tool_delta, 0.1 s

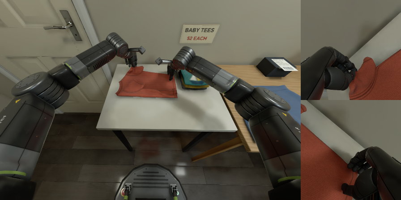R 121 441 512, 0 100 4, -2 -4 100, 37, tips 15 21 124, 21 73 125, 4 73 125, -12 73 121, -28 75 109. L -105 406 561, 1 100 6, -17 7 -98, 0, tips 16 -51 120, 23 -58 126, 3 -54 125, -13 -49 122, -28 -51 109. Base. Camera 1238, 0 81 59, 100 0 0

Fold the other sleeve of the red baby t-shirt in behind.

R500499503500500500497t500506499i500498499m500499500r500495500l500496500 L500500500t504475484i497525488m502510495r500500500l500500500 B500500500
